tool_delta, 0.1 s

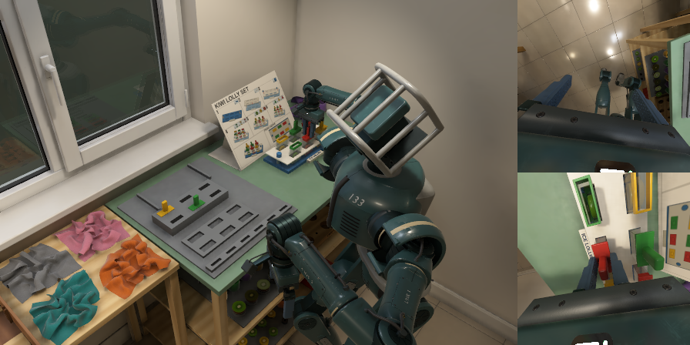R 218 1024 1645, 0 100 0, -73 0 68, 24. L 58 886 700, 0 100 0, -24 0 97, 110. Base. Camera 1136, 0 60 80, 100 0 0

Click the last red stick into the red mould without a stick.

R500500485 L500500500 B500500500
